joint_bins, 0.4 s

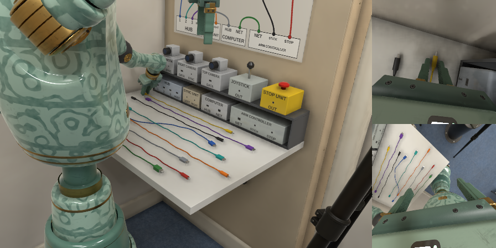R joints 132 10 -105 102 154 -91 110, 349 13 451, 0 0 -100, 0 -100 0, 110. L joints 12 40 36 39 18 -77 106, 187 774 17, -27 42 -87, 79 61 5, 21. Torso joints 439. Base. Camera 205 -860 611, 11 90 -43, 99 -10 4

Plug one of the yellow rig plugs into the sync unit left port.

128 128 128 128 128 128 128 255 130 129 127 124 127 131 127 0 128 128 128 128
